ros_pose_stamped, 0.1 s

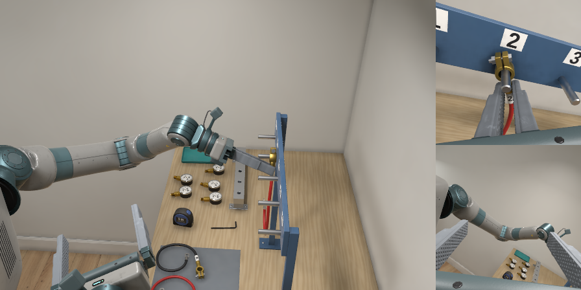R 391 -84 630, -24 97 -7, 93 25 28, 128. L 751 318 448, 91 -24 -34, -8 -90 42, 13. Base. Camera 584 -683 1223, 2 82 -57, 100 -2 0
right_pose: {position: {x: 0.3909, y: -0.0838, z: 0.6299}, orientation: {x: -0.365, y: -0.634, z: -0.492, w: 0.472}}
right_gripper: {position: 0.1280}
left_pose: {position: {x: 0.7506, y: 0.3181, z: 0.4479}, orientation: {x: 0.813, y: 0.086, z: 0.539, w: 0.204}}
left_gripper: {position: 0.0130}
base: {forward: 0.0000, left: 0.0000, turn_left: 0.000}

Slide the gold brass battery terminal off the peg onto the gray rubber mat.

left_pose: {position: {x: 0.7468, y: 0.3185, z: 0.4481}, orientation: {x: 0.813, y: 0.086, z: 0.539, w: 0.204}}
left_gripper: {position: 0.0000}
base: {forward: -0.0002, left: -0.0001, turn_left: 0.000}
